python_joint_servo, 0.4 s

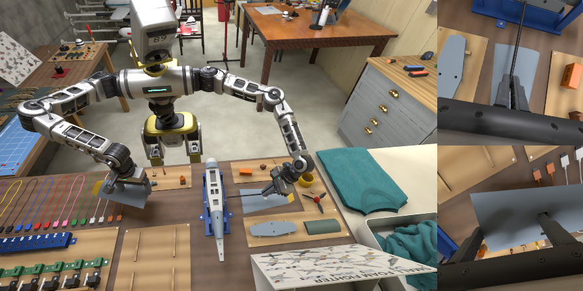R joints 103 29 -112 100 100 -74 80, 438 -105 141, -1 0 -100, -23 -97 1, 97. L joints 87 60 -114 56 138 -75 -109, 473 411 71, -1 -54 -84, -100 2 0, 5. Torso joints 475. Base. Camera 913 159 851, -68 8 -72, 12 99 0
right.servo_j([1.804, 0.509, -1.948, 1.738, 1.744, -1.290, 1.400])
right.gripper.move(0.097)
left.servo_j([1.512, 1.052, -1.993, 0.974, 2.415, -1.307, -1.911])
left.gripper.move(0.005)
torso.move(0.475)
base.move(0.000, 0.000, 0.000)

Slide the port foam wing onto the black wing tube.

right.servo_j([1.688, 0.223, -1.926, 1.525, 1.712, -1.257, 1.324])
left.servo_j([1.512, 1.052, -1.993, 0.972, 2.416, -1.309, -1.913])
left.gripper.move(0.000)
